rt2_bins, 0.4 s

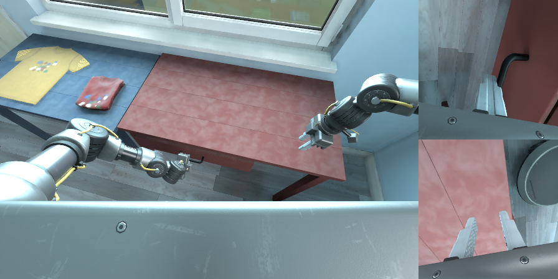R 429 -372 913, 4 16 -99, -97 24 0, 36. L 434 114 687, 52 -13 -85, 82 -22 53, 0. Base. Head 0 61. Camera 114 0 1514, 48 0 -88, 0 -100 0

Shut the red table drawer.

0 128 128 128 128 128 128 172 151 122 127 126 124 129 255 128 128 128 128 128
